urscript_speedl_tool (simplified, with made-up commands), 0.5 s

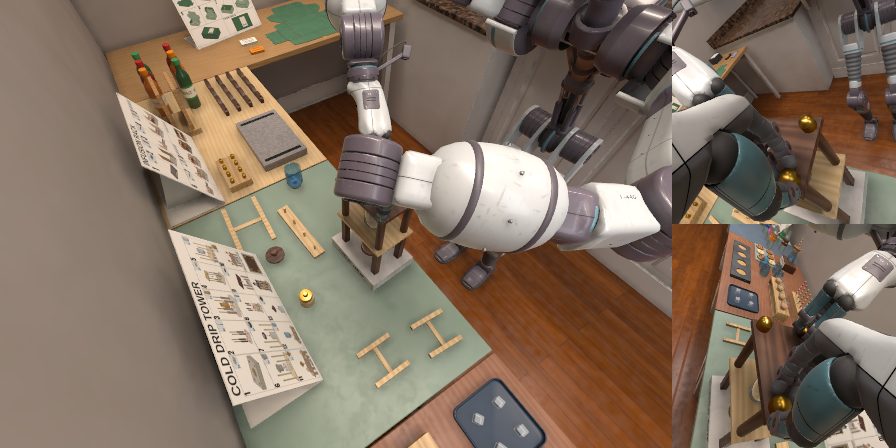R 69 533 572, -1 100 0, 8 0 -100, 20, tips 22 36 154, 34 76 155, 9 76 155. L 78 531 411, -1 100 0, -24 0 -97, 12, tips 24 -42 153, 34 -78 155, 8 -71 153. Base. Camera 861, -3 82 58, 100 4 0

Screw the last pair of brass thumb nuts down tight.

right: speedl(in_tool([0.000, -0.001, 0.001, 0.00, 0.01, 0.18]), a=5)
right: rq_move(255)
right: set_thumb([0.007, 0.069, -0.025])
right: set_index([-0.006, -0.026, -0.012])
right: set_middle([-0.001, -0.024, -0.014])
left: speedl(in_tool([0.000, 0.000, 0.000, 0.00, 0.00, 0.00]), a=5)
left: rq_move(255)
left: set_thumb([0.000, 0.000, 0.000])
left: set_index([0.000, 0.000, 0.000])
left: set_middle([0.000, 0.000, 0.000])
set_base([0.000, 0.000, 0.000])
